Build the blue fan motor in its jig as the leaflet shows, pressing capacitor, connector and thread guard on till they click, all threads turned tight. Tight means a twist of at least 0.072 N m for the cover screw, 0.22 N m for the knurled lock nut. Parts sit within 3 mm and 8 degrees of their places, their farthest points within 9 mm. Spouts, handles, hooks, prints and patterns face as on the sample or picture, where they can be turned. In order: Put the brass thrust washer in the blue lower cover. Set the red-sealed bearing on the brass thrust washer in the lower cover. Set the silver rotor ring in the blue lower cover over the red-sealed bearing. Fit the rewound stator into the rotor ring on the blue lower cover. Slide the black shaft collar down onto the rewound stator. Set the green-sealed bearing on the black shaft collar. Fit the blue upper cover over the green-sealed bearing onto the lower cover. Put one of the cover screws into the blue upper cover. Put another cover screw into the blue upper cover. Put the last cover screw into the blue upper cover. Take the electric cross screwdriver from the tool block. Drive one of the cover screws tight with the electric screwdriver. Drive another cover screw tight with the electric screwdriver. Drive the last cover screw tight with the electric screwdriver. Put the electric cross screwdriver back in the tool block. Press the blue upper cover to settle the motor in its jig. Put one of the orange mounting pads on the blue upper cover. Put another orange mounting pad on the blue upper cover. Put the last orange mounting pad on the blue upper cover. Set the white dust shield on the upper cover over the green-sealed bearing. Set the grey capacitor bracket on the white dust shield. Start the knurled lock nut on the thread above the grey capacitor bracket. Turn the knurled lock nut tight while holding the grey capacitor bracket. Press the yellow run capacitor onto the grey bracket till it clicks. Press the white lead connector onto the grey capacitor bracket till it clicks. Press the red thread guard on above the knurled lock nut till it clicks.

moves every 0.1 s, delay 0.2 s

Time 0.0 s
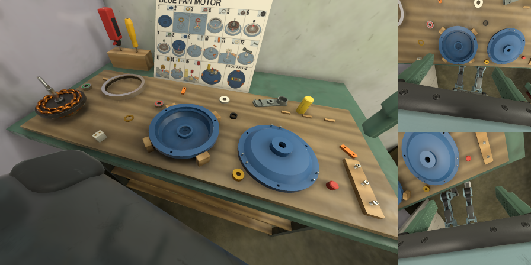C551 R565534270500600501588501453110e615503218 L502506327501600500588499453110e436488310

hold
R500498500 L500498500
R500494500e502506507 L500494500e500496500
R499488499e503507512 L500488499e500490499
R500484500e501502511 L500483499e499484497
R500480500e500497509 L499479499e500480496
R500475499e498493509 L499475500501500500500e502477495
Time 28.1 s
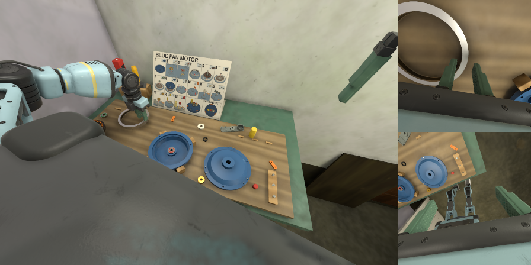C551 R577540293500600501588501453110e620521241 L430633384500600500587500451030e392549323

L499505500
L499511500
L499513499
L499511499e504500503
L500506500e503498502
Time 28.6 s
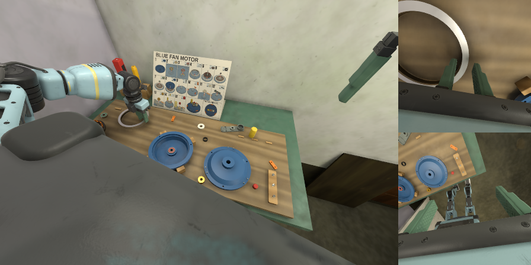C551 R577540293500600501588501453110e620521241 L430636384500600500587500451030e392550323

hold
hold
L500500500500500500470
hold
L500500500
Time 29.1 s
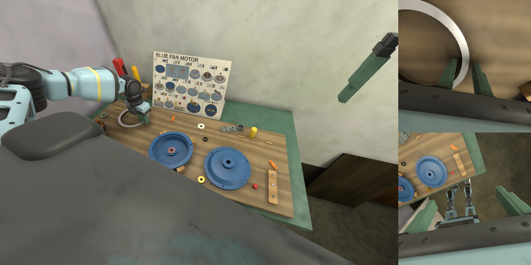C551 R577541293500600501588501453110e620521241 L430639383500600500587500451030e393550324

hold
hold
hold
L502490498
L506480494
L516473486
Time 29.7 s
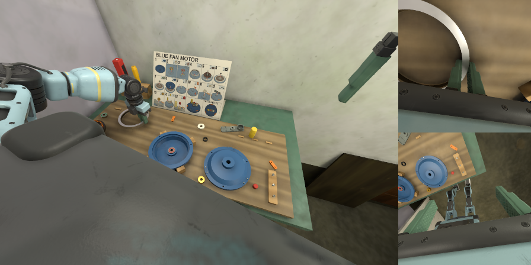C551 R577540293500600501588500453110e620521241 L430638383501600500587499451011e393550323

L526472476
L534474469
L537480466
L538485464e504493503
L539487464
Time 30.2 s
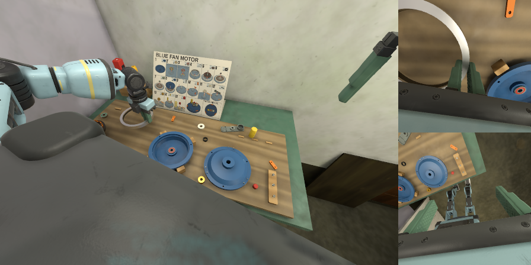C551 R577540293500600501588501453110e620521241 L442626371501600500587499451011e389546321

L540488463
L540491463
L540493463e520495514
L540495463e524494516
L539497463e530495518
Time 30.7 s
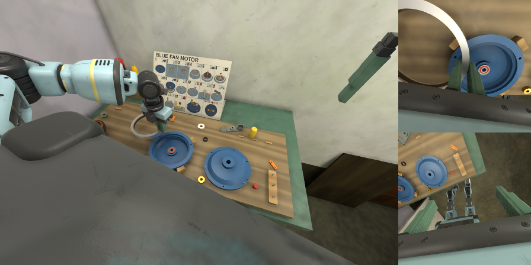C551 R577540293500600501588500453110e620521241 L466620349501600500587499451011e395543325

L539500463
L535505467
L529510473501500501500
L518515483
L506515494
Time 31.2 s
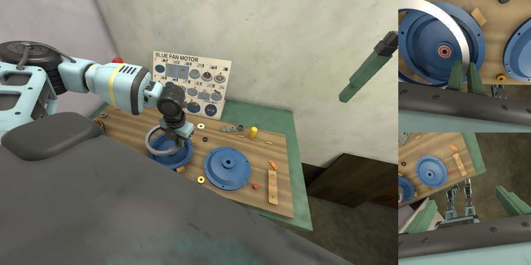C551 R577540293500600501588500453110e620521241 L484621331501600499587499451011e408542332

L500508500
hold
L500498500
hold
L500499500501501502500
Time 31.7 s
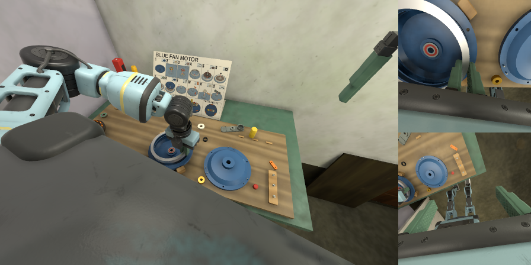C551 R577540293500600501588500453110e620521241 L487626328501600499587499451011e414546335

hold
L499499501501500502500
L499502500502499503500
L499506499503500504500
L499506499e507499502
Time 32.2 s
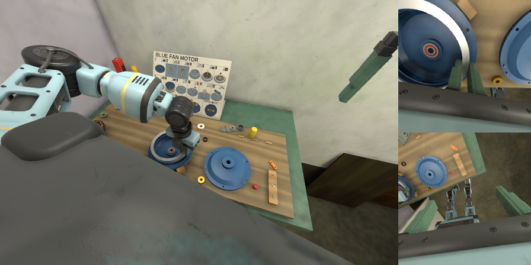C551 R577540293500600501588500453110e620521241 L487627328499600501587501451011e416546335

L500503500501500502500e504499501
L500502500e502500501
L499504499e502500502
L500504500e502500502
L501504500e503502501
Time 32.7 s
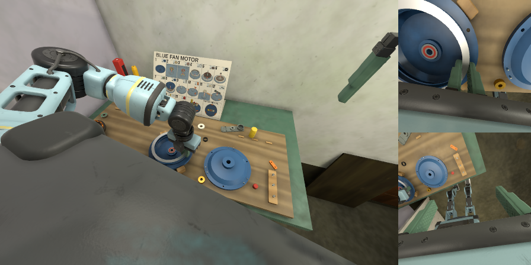C551 R577541293500600501588500453110e620521241 L487631328497600502587503451011e418547336

L501507499e503503501
L501508499e502504501
L501510499e502505501
L501510499e500505501
L501511499e501505501
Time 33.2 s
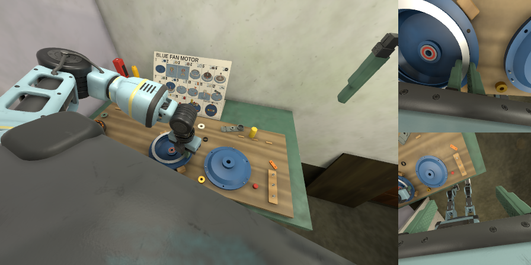C551 R577541293500600501588501453110e620521242 L488632328496600503587505451011e419548337

Le501505501
hold
hold
L501512499499500499515
hold
hold
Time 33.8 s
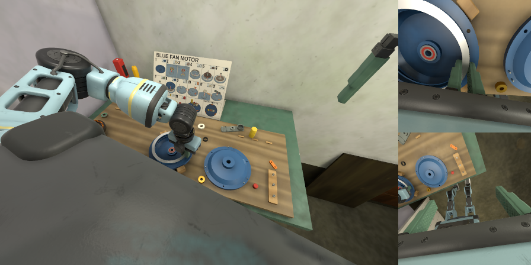C550 R577541293500600501588501453110e620521242 L488632328497600503587504451011e419548337

hold
L504506497
L503495497
L503483498
L500474501
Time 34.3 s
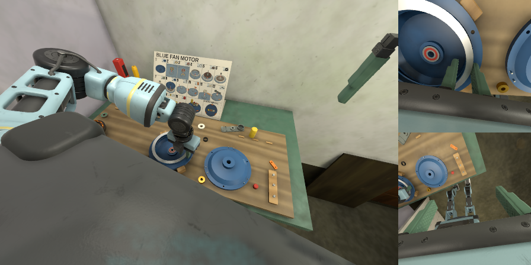C551 R577541293500600500588500453110e620521241 L487631328497600502587504451026e418547336

L491477504499500500474e487486495
L479486510e477490491
L469495517499500499500e465497485
L462500522e461501481
L459501523
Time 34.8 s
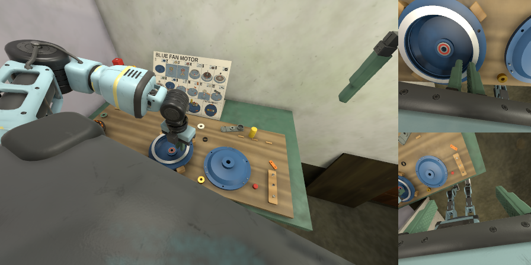C551 R577540293500600501588501453110e620521241 L481622331497600502587503451004e411542334

L458502523499500499500
L461504522
L466509519
L477513512500500500500
L490515505
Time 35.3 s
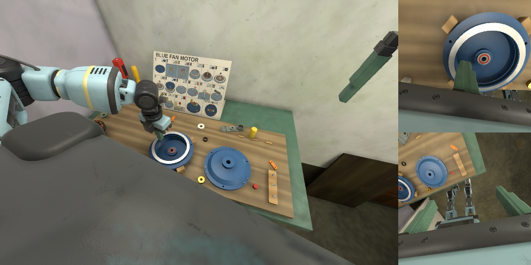C551 R577540293500600501588501453110e620521241 L458624345500600500587501451000e389545320

L498515502
L501513500
L501515500
L501520500
L501517500e504501504
